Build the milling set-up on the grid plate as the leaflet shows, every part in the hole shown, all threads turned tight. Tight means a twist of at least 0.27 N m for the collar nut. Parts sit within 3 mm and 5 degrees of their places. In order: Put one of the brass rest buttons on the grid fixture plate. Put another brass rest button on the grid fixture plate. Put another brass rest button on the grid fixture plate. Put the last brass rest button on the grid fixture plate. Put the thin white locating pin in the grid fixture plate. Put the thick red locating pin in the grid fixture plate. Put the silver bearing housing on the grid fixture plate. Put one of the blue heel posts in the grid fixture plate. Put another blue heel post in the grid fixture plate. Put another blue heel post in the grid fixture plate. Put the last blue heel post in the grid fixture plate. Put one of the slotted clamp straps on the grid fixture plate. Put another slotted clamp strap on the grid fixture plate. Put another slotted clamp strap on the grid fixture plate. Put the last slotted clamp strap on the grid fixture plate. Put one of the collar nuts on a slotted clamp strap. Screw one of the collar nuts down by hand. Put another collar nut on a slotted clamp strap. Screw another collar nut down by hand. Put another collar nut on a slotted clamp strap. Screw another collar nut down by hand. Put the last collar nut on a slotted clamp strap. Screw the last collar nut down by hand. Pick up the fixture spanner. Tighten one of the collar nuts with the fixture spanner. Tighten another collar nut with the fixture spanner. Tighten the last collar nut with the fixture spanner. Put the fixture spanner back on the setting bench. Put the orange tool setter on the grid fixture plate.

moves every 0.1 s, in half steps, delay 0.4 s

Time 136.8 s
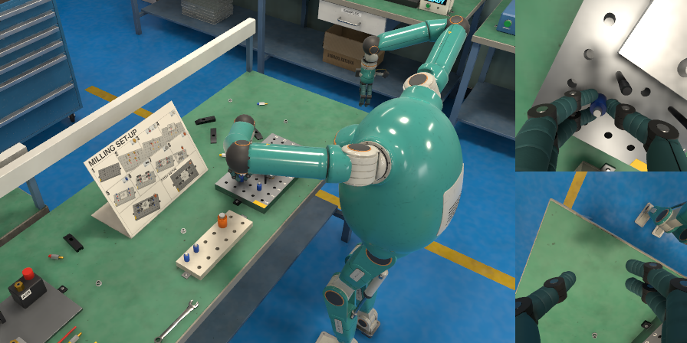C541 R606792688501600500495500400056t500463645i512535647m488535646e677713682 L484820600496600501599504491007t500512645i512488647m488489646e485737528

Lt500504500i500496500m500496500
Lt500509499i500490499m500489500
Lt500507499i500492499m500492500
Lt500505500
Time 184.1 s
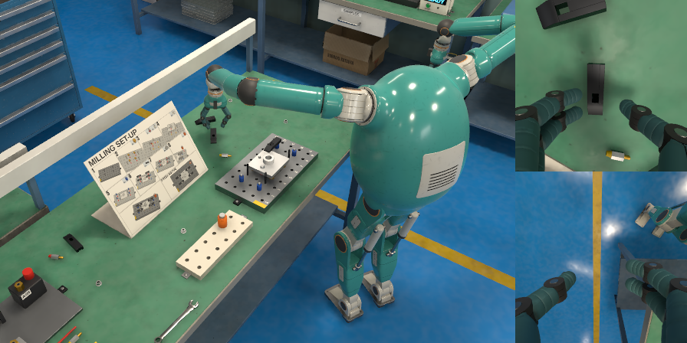C541 R686792725500600500448500415056t500463645i512535647m488535646e746713685 L455817676496600500600504505041t500530645i512471646m488471646e492736613

L494516500
L492532500500498500500
L494536500
L494532500
L497530500
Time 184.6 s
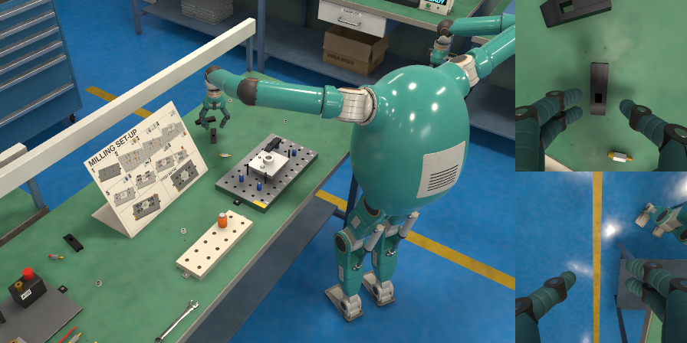C541 R686792725500600500448500415056t500463645i512535647m488535646e746713686 L454817675495600500600505505041t500530645i512471646m488471646e492737613

L500526500
L500514500499500501500
L500504500
hold
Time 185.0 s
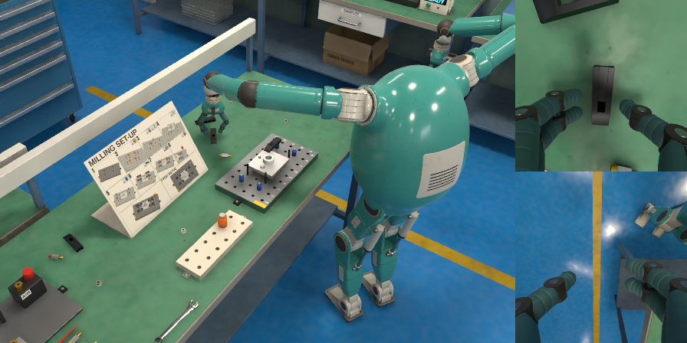C541 R686792725500600500448500415056t500463645i512535647m488535646e746713686 L453824675495600500600505506041t500530645i512471646m488471646e493741615

L500500500t500496500i500503500m500504500
Li500504500m500505500
Lt500495500
Lt500496500i500504500m500505500
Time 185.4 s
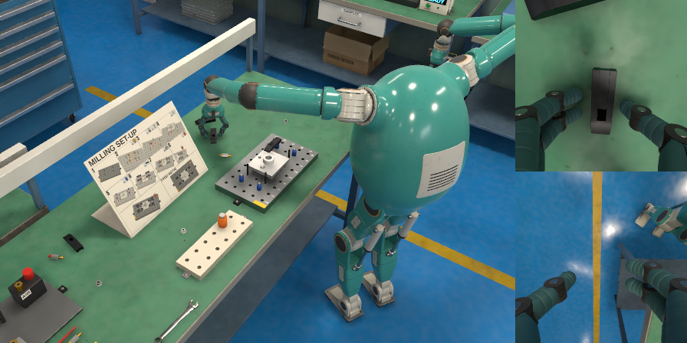C541 R686792725500600500448500415056t500463645i512535647m488535646e746713685 L453828675495600499600505506041t500530645i512471646m488471646e493743616

Lt500496500i500504500m500505500
Lt500496500i500504500m500505500
Lt500496500i500504500m500505500
Lt500496500i500504500m500505500
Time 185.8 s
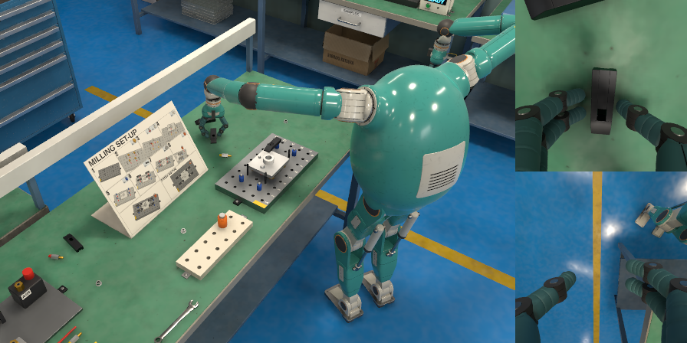C541 R686792725500600500448500415056t500463645i512535647m488535646e746713686 L453828675495600499600505506033t500525645i512475646m488476646e493743616

Lt500501500i500504500m500505500
Li500504501m500499500
Li500504501
Li500505500
